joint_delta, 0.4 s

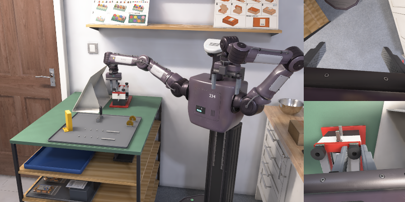R joints -4 115 -59 32 -80 66 163, 94 -813 140, 0 0 -100, 66 -75 0, 25. L joints 9 147 28 111 82 114 -63, 259 164 384, 0 0 -100, 0 100 0, 110. Torso joints 631. Base. Camera 1474 808 779, -70 -63 -33, -67 74 2

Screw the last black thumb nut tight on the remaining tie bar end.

R494499500499502505507517 L499501500500501500500500 B500500500
